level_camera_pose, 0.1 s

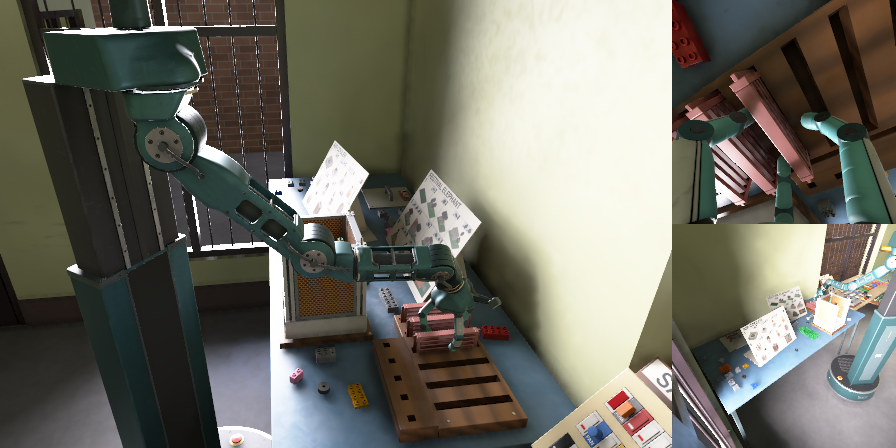R 267 736 875, 0 100 0, -79 0 -62, 66, tips 0 -46 152, 28 16 154, -40 23 152. Base. Camera 1565, 0 44 90, 100 1 0
R567684469500600500421500438066t500500500i500500500m500500500 B500500500

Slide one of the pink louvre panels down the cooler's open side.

R567684469500600500421500438062i493496499
